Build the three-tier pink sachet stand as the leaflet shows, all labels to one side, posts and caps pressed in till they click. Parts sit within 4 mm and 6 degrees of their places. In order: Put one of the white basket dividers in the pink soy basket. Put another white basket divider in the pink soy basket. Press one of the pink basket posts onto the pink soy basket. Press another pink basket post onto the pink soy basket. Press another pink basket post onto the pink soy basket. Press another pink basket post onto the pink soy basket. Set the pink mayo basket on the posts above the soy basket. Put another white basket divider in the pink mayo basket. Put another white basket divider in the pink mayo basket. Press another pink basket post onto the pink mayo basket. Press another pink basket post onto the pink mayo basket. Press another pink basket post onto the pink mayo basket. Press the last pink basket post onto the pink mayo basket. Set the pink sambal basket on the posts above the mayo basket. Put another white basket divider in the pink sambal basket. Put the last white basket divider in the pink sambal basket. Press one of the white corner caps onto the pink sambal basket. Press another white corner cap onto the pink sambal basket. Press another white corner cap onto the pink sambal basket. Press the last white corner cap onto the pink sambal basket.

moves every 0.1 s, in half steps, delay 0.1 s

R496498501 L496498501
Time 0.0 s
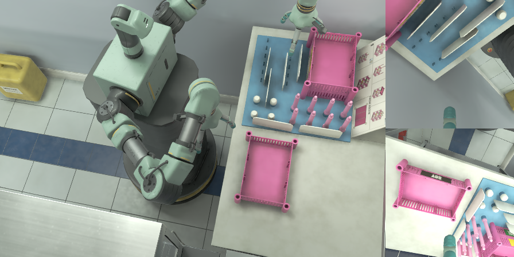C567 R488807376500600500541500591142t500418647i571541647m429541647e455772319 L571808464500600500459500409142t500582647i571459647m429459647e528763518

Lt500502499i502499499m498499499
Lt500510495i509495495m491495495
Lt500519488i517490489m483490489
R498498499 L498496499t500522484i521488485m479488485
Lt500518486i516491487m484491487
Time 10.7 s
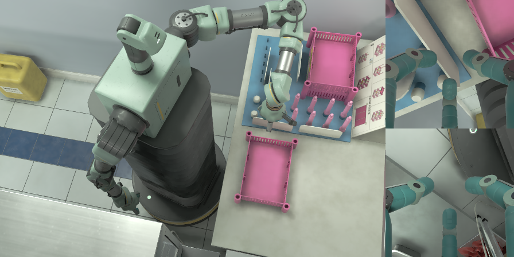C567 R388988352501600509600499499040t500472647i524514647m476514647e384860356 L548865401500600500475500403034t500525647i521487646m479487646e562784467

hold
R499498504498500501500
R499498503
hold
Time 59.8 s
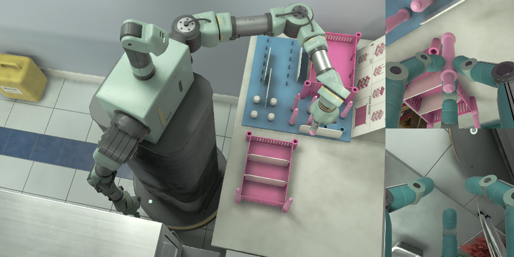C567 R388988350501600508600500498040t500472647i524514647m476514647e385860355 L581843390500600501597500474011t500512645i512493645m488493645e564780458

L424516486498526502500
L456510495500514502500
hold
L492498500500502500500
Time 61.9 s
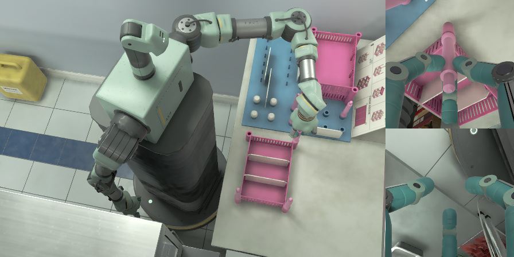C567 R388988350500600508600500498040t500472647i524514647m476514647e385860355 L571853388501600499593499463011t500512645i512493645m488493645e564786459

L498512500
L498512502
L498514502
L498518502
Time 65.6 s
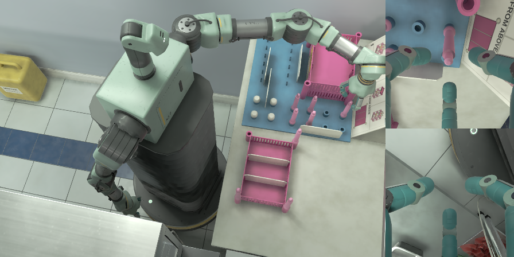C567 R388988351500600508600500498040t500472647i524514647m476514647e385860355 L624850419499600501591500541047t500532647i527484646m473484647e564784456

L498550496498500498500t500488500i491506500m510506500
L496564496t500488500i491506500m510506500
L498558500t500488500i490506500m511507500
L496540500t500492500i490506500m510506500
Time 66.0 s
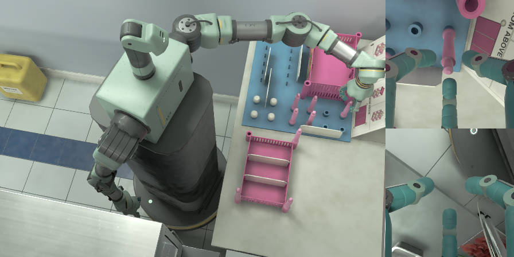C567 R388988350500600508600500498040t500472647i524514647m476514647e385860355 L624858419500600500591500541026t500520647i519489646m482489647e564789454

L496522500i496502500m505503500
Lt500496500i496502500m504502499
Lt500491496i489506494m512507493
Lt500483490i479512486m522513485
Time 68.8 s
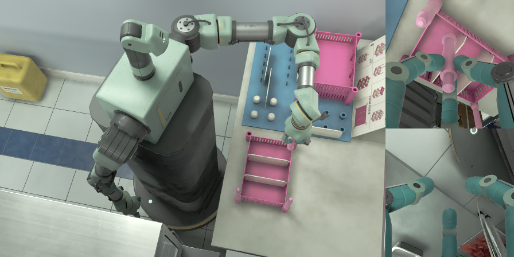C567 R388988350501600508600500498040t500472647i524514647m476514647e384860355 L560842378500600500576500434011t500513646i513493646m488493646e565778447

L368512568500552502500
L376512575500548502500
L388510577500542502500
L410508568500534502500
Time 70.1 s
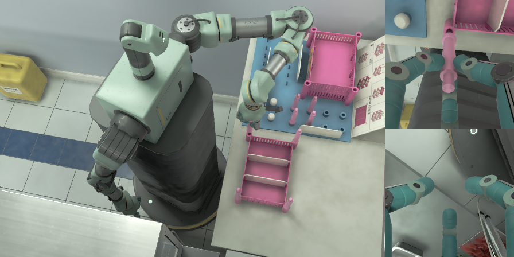C567 R388988350501600508600500498040t500472647i524514647m476514647e384860355 L526846398499600501539501408011t500513646i513493646m489493646e564781456

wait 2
L498500502
L498506502
L498510502498500498500
L496512502
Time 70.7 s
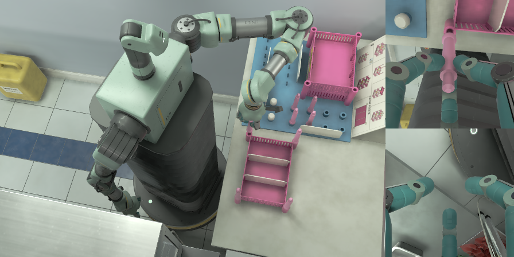C567 R388988350501600508600500498040t500472647i524514647m476514647e384860355 L526846398499600501539501408011t500513646i513493646m489493646e564782457

L496512502
L496512502500502498500
L498512500
L498512500
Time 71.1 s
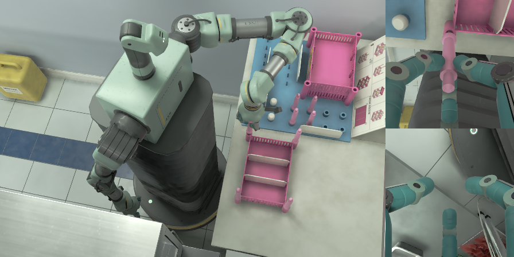C567 R388988350500600508600500498040t500472647i524514647m476514647e384860355 L526849399500600500538500408011t500513646i513493646m489493646e564784456

L498512500
L498512502
L498510502
L498510502
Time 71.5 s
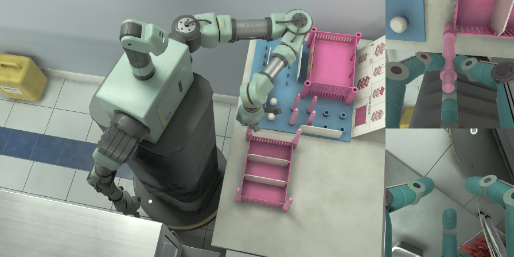C567 R388988350500600508600500498040t500472647i524514647m476514647e384860355 L526851399501600500538500407011t500513646i513493646m489493646e564785456

L498512500
L498512500i473515480m527515480
L498512500
L498512502
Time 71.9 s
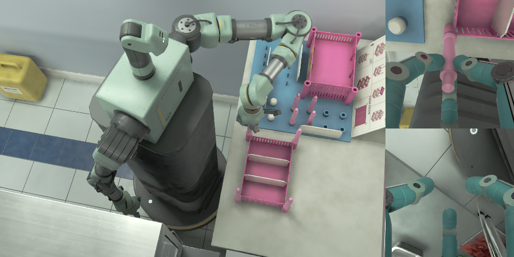C567 R388988350501600508600500498040t500472647i524514647m476514647e384860355 L526854399501600500538500407011t500513646i513493646m489493646e564787456

L498512502
L498514502
L498518502t500479488i472516479m528516479
L500498502
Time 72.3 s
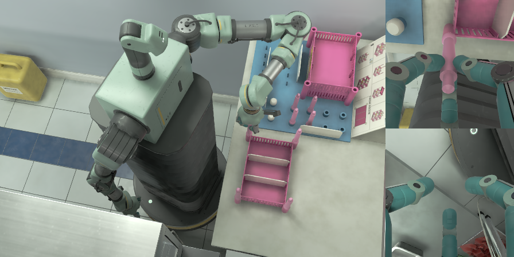C567 R388988350501600508600500498040t500472647i524514647m476514647e384860355 L526855398501600500538500407011t500513645i513493646m489493646e564787457

Lt500478486m528517478
hold
hold
hold
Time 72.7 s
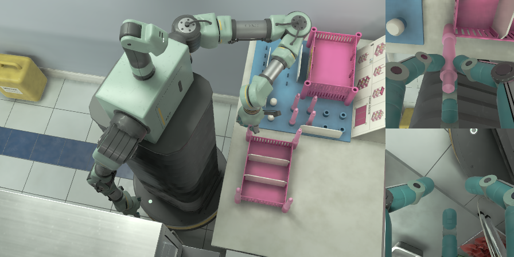C567 R388988350500600508600500498040t500472647i524514647m476514647e384860355 L526855398500600500538500407011t500513646i513493646m488493646e564787456

hold
L496496502t500483490i478513485m523513484
Lt500494497i492505496m508505496
Lt500501500i500499500m499500500
L498492500t500502500i501499500m498499500
L498472500t500502500i502498500m498498500
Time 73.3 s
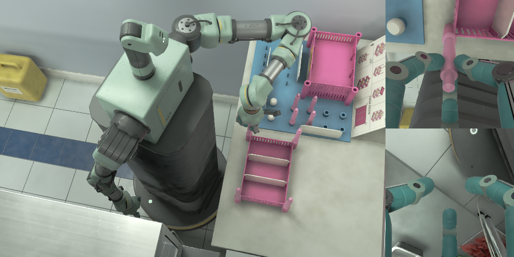C567 R388988350501600508600500498040t500472647i524514647m476514647e384860355 L526855399501600500538500407015t500515646i514492646m487493647e564787456

L498450502t500503499i503498499m497498499
L500432504500498500500t500512500i511494500m489494500
L506430508500496500500t500520500i517490500m483490500
L527446527500490500500t500525501i522487501m478487501
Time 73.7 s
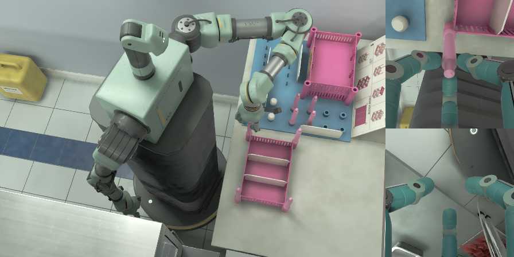C567 R388988350500600508600500498040t500472647i524514647m476514647e384860355 L526848399501600500538500408025t500520646i518489646m483490646e564783457

L551466549500482500500t500526500i523486500m476486500
L580486574500472500500t500526500i524486500m476486500
L598498591500466500500t500525500i524486500m476486500
L611506603500462500500t500526500i524487500m476486500
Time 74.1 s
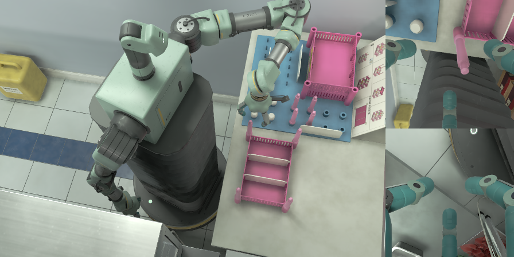C567 R388988350501600508600500498040t500472647i524514647m476514647e384860355 L534841405501600500547500412089t500553647i546473647m455474647e562778469

L615508607500462500500t500522499i521488497m478487497
L615510607500462500500
L613512605500460498500t500508498
L613514605500460498500t500505498
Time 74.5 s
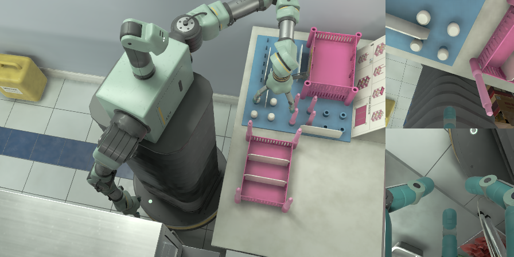C567 R388988351501600508600500498040t500472647i524514647m476514647e384860355 L554843424500600500566500425142t500583646i572458645m428458645e553777493

L613514605502460498500
L615514605502462500500t500500499
L615514605500462500500t500499500
L613514603500460498500
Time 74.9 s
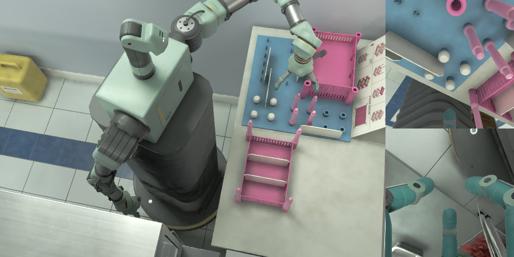C567 R388988351500600508600500498040t500472647i524514647m476514647e384860355 L575845442500600500582500442142t500587644i574457644m426457645e545778505

L613514603500460498500
L609516601502462498500e506500494
L603516595502464498500
L586512578502470498500
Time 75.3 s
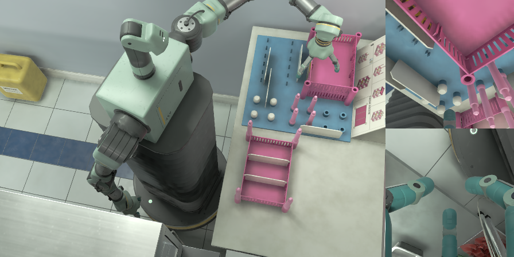C567 R388988351500600508600500498040t500472647i524514647m476514647e384860355 L597849463499600499594501466142t500586644i574457644m426457645e544779506

L564510558500478498500
L535504533500486498500
L514500514
hold
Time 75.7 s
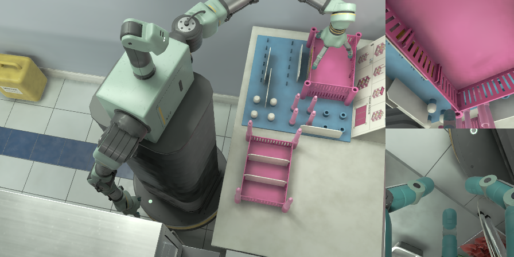C567 R388988351500600508600500498040t500472647i524514647m476514647e384860355 L608851472499600499598501478142t500586644i574457644m426457645e546780504

hold
hold
hold
hold
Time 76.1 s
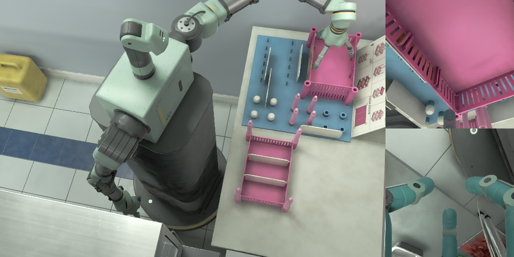C567 R388988350500600508600500498040t500472647i524514647m476514647e384860355 L608851473500600499598500479142t500586644i574457644m426457645e546780504

L498496496
hold
hold
hold
L498516498
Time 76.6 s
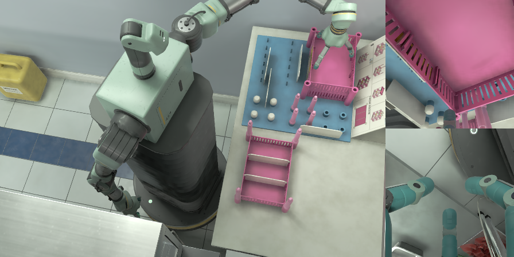C567 R388988351500600508600500498040t500472647i524514647m476514647e384860355 L608851472500600499598500479142t500586644i574457644m426457645e546780503

L500538496502502500500
L500556496
L498562498
L498560500
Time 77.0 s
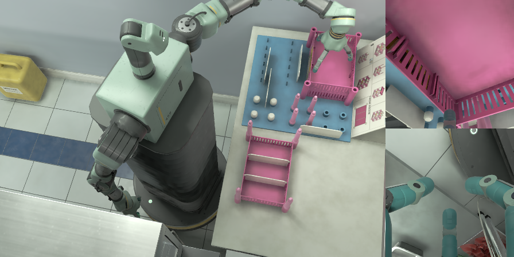C567 R388988351500600508600500498040t500472647i524514647m476514647e384860355 L609860472500600500598501478142t500586644i574457644m426457645e548783501

L496552500500500498500
L496532500
L496514500
hold
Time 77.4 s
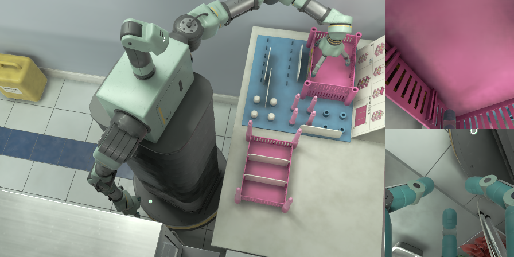C567 R388988351500600508600500498040t500472647i524514647m476514647e384860355 L609867472500600500598500478142t500586644i574457644m426457645e548786500

hold
L498496498
Lt500503498i503498498m497498498
Lt500512492i511494492m489494492
Lt500516488i515492489m485492489
hold
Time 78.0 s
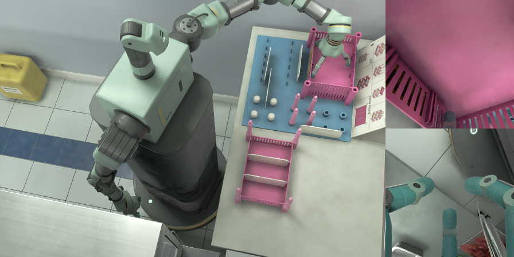C567 R388988351500600508600500498040t500472647i524514647m476514647e384860355 L609868472500600500598500478142t500591641i578455642m422455642e548786500

hold
Li503497497m496496496
Lt500505497i503496497m497496496
Li503496497m496495496
Lt500506496i503495496m496495495
Li504495496m496494495
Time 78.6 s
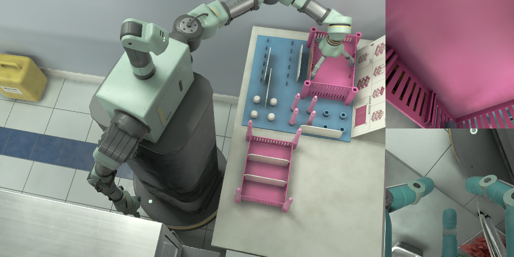C567 R388988351500600508600500498040t500472647i524514647m476514647e384860355 L609868472501600500598499478142t500599634i588451634m411451634e548786500

Lt500507495i504495495
Lt500508494i504494495m496494495
Lt500509494m496493495
hold
Lt500510493i504493495m495493494
Lt500511492m495492494
Lt500512492i505492494
L496494500t500512491m495491493
Lt500513490
Li505491493
Lt500514489m494490493
Lt500515489i506490493
Lt500516488i506490492m494490492
L496482500
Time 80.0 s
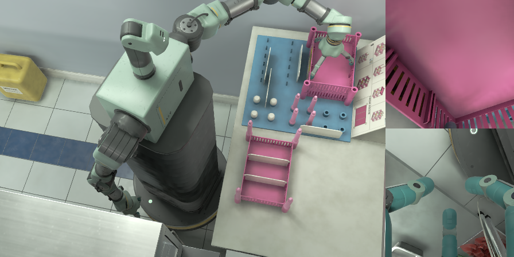C567 R388988351500600508600500498040t500472647i524514647m476514647e384860355 L609867472501600500598499478142t500599635i589450634m411450634e548786501

L496458500m494489492
L492424492i506490492m494489492
L483390478t500516488i506489492m494489491
L467374455t500516488
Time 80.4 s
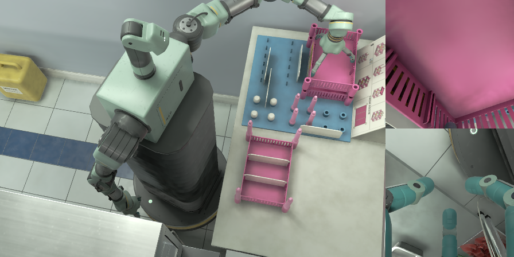C567 R388988351500600508600500498040t500472647i524514647m476514647e384860355 L608857471500600500598500478142t500598635i589450634m410449634e547782503

L450374431t500516488
L436390408t500516488i506489491m495489491
L423414390t500515488
L415436378e517476476
